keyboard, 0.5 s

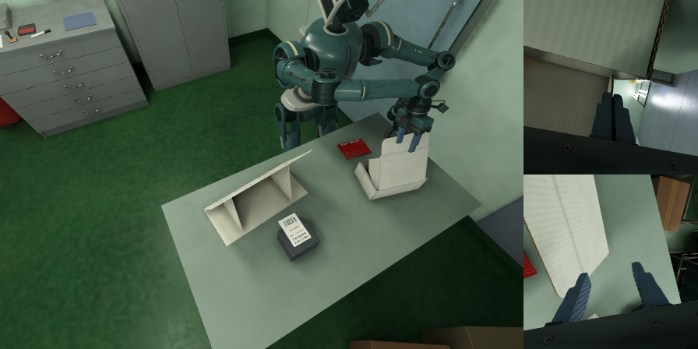R 525 694 595, 8 95 -30, 28 -31 -91, 53. L 677 876 690, 27 36 -89, 95 3 30, 2. Base. Camera 988, 1 83 55, 100 -1 0

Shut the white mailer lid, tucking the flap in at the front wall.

R> d4 f1 w1 z5 L> x2
